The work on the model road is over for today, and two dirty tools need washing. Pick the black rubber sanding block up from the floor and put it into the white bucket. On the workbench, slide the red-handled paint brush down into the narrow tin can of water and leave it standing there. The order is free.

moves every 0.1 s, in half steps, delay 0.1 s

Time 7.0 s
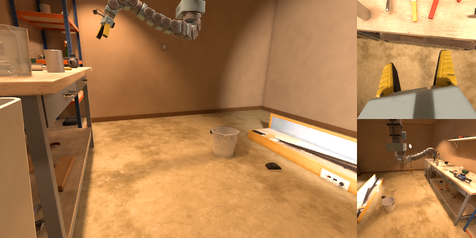C516 R364466594467591473436500577092e431422633

B512434473
B513437473
B515440475
B515445477
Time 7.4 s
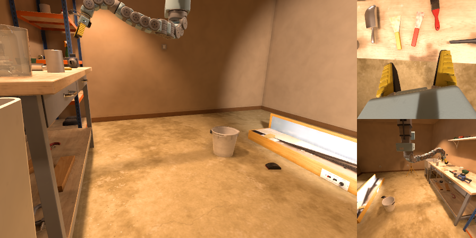C516 R329466597466591475442500582092e403422631

B514450478
B513455480
B512461483
B510469487
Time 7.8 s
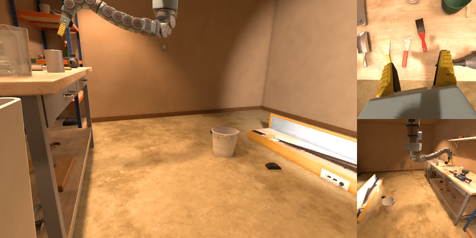C516 R298466600464591478448500585092e374422629

B508476490
B506484493
B504491496
hold
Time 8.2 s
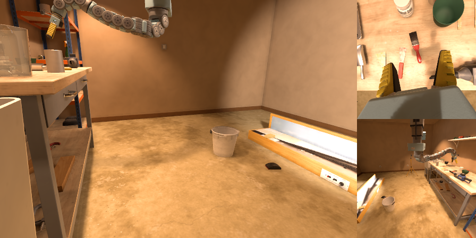C516 R282466602463591479451500587092e359422628

hold
hold
hold
hold
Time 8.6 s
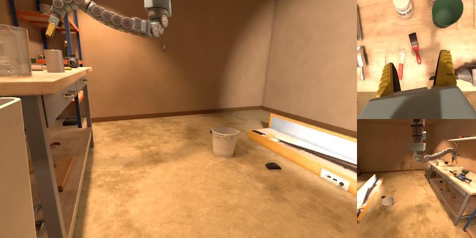C516 R282466602463591479451500587092e359422628

R502512500
R504526499
R507550497
R509572496
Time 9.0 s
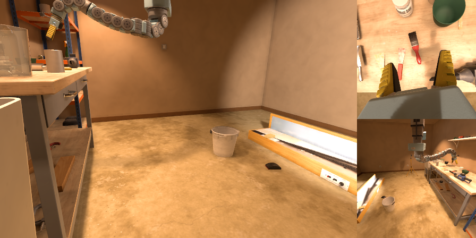C516 R283472602463591479451500587092e360427628

R511588494500498500500
R511594496
R511590496
R509578496
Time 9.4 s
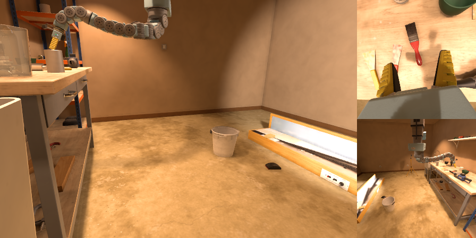C516 R285490601464591479450500587092e362438628

R504556499
R500532500
R501512496
hold
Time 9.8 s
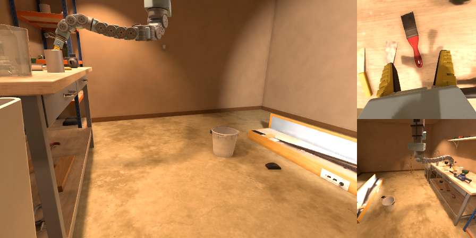C516 R286501600464591479450500587092e365447628

hold
R496508499500500500460
R495522497500500500460
R491538494500498500460
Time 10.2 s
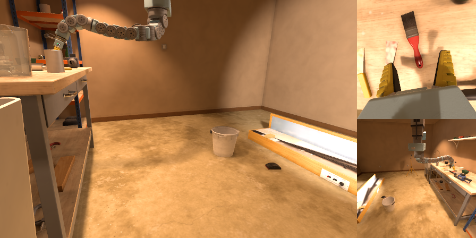C516 R285502600464591479450500587088e364447628

R489548492500498502469
R489546494
R491538492
R491526494
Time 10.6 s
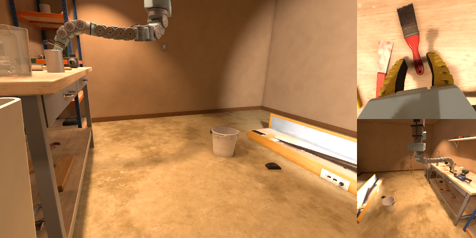C516 R283512598464591479449500586050e362451628

R496520499
R498516500
R498516500500500500490
R498516500500500500490
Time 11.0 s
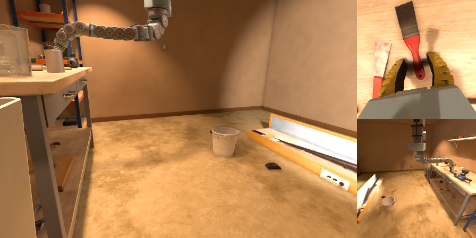C516 R282515598463590478449500586050e361452628

R498516500500500500490
R498518500500500500490
R498518500500500500490
R500518498500500500490
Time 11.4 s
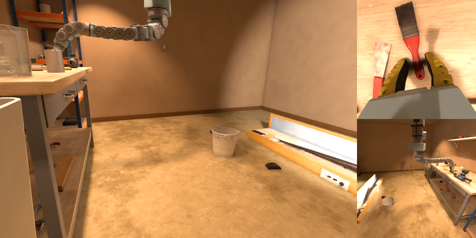C516 R282515598463591479450500586040e361452628

R500518498500500500490
R500518500500500500490
R500518498500500500490
R503516496500500500490
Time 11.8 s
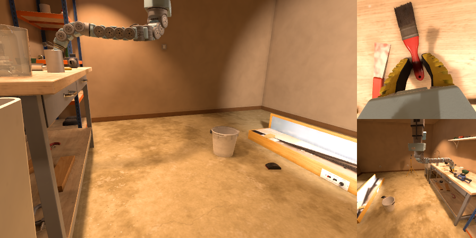C516 R281515598463591479450500586026e360452628

R503516496500500500490
R503516496500500500481
hold
hold
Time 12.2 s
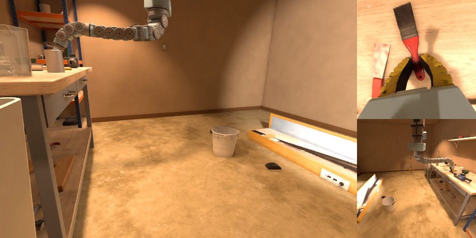C516 R281515598463590479450499587019e361452627

hold
hold
R504504499
R504486499
R502454498500498500500
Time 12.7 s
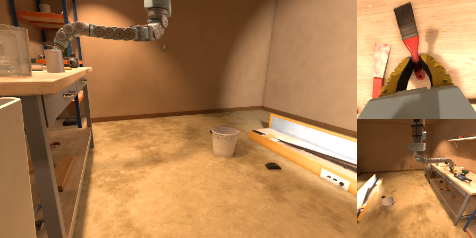C516 R282514598463591479450500586017e361452627

R499428496502496502500
R502430482509486508500
R507444467516476513500
R510468459520470514500
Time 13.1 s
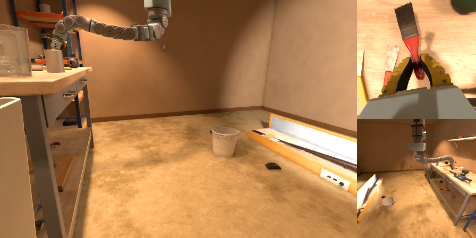C516 R283500594460590481441491580017e363448625

R508484459521468516500
R510494461521468516500
R512490458519468518500
R513488456519468518500
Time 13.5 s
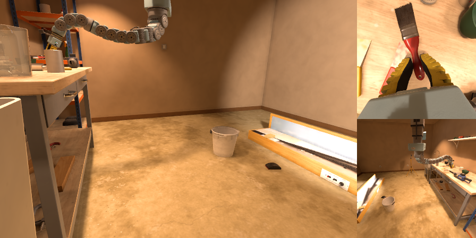C516 R285497586454587484428474564017e365452621

R512488458521468518500
R514490458521468516500
R514488458521470516500
R515484454521470518500
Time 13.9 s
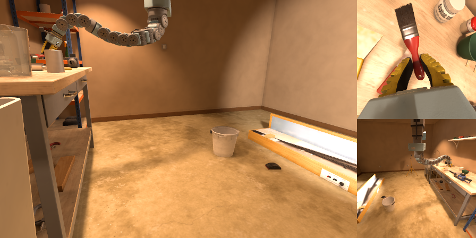C516 R288495577447583485419455539017e369456615

R518482453521470518500
R519484455521470518500
R521484453521470518500
R523484454521470518500
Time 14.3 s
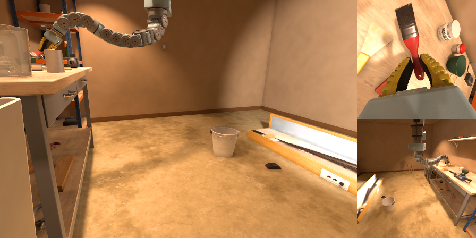C516 R293490565438577485422438507017e377459607

R525484456523470519500
R525484456523472519500
R528482452523472519500
R530480453523472519500
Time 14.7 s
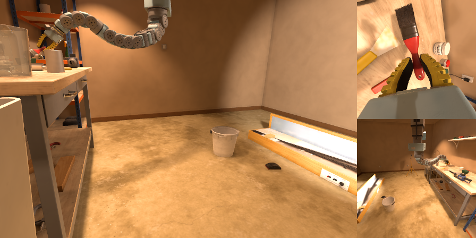C516 R299486555431570483433429479017e384461601

R530480453523472519500
R532478451523472519500
R534476452522474521500
R536478452522474521500
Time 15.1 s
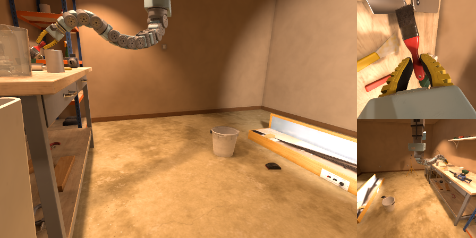C516 R305482546426564480448427456017e389462597

R538478452524474521500
R538476452524474521500
R542476451522474521500
R544476454522474523500
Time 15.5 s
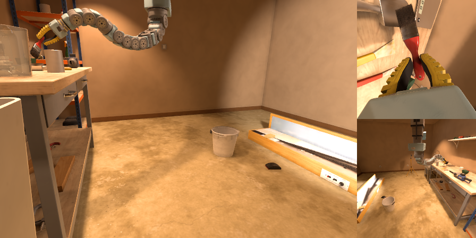C516 R314476535421556476471430434017e398463592

R546476452524474523500
R546474452524476523500
R548472454524478523500
R552476455524478525500
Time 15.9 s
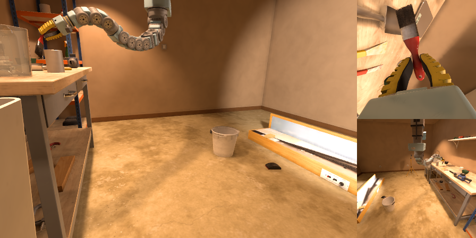C516 R324471525417547469497441419017e407465587

R554476456524476525500
R556474456524476525500
R558472456521478527500
R561472457521478527500
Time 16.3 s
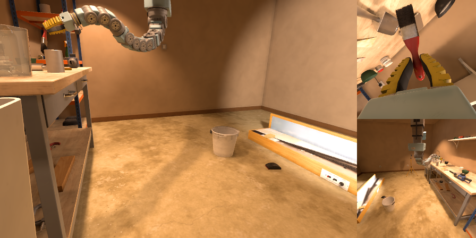C516 R336465515415537462522459411017e416467584

R563474459523480527500
R565474460523480527500
R567474460521480527500
R560476465519482526500
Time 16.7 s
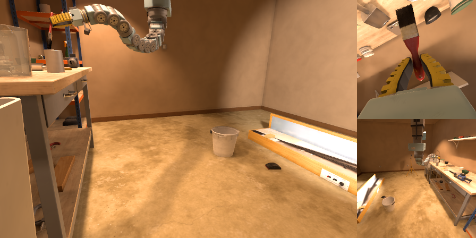C516 R353458505416526453545485412017e428469581

R551478469516486522500
R537484479511490514500
R523490488506494509500
R509498496503496505500
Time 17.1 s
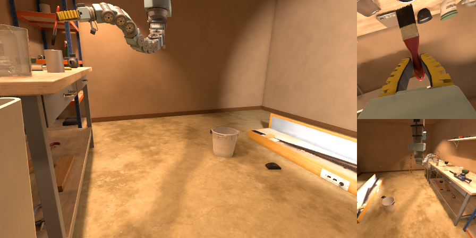C516 R361455500417520449552498415017e433469580

R502500498
hold
hold
R498500489
R498502477502500500500
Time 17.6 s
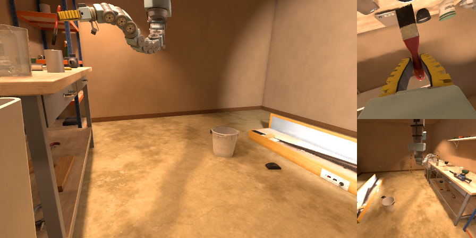C516 R362454500417519448553500415017e433470581

R502512472
R503528474
R501536484
R501538494
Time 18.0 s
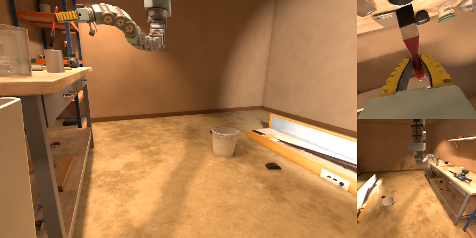C516 R362458494417520448553501415017e435467577

R500546500
R500552500
R500558500
R502560500
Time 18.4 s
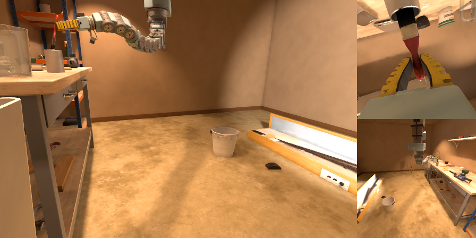C516 R362468494417520448553501415017e435473578

R502558500
R500552500
R500540500
R500528500
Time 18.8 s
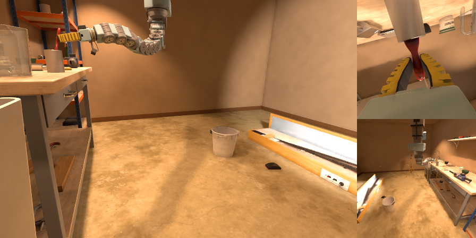C516 R362481494417519448553501415017e436479580

R500520498
R500516498
R502512500502500498500
hold
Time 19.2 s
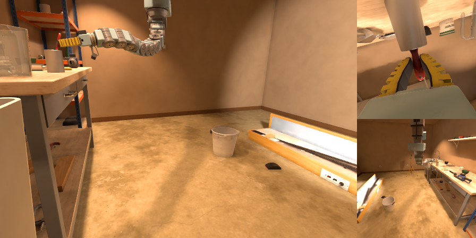C516 R362485493417519448553501415018e436482580

hold
hold
R500510500502500498537
hold
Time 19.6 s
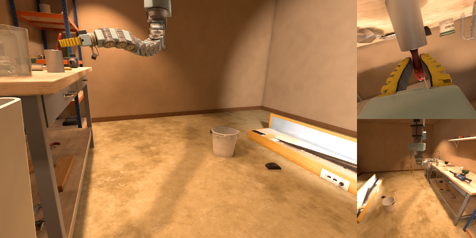C516 R362485494417519448553501415018e436482580

hold
hold
hold
hold
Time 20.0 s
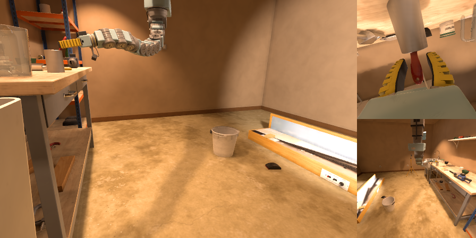C516 R362486494417520448553501415050e436482580

R504496503
R511488506
R522476513500498498500
R534464523
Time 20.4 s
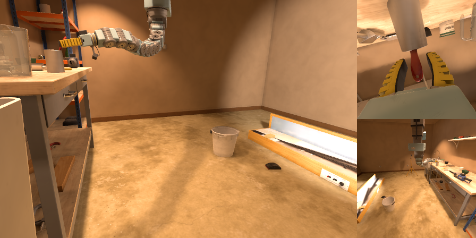C516 R363485494417520448553501415050e436482581

R535458527505500493540
R532454523509502484540
R519454516514502478536
R509464514518502473500
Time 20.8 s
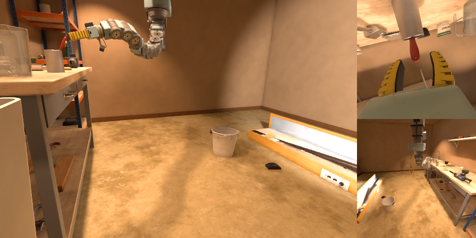C516 R371475500420528448555500416073e438481584

R504466513518502471500
R504468511520502469500
R504470511521502467500
R506468509519502467500
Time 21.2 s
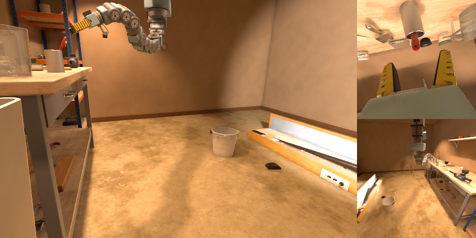C516 R373467503429553454555500416092e435460577

R506468513520502469500
R506468511520500469500
R506468511518500469500e471398482
R504470511518502473500e470404486
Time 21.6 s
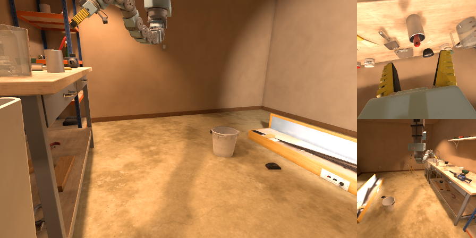C516 R374461505442572462554500416092e432445574

R504480509514500478500
R503482505509500485500
R503494505506500491500
hold
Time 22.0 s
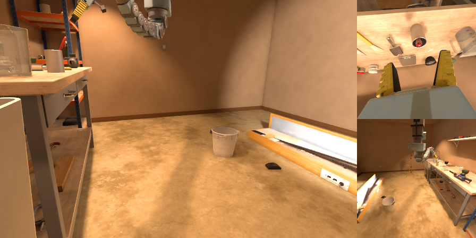C516 R375457507453583470554500416092e427429572

hold
R500502500500500498500
hold
hold
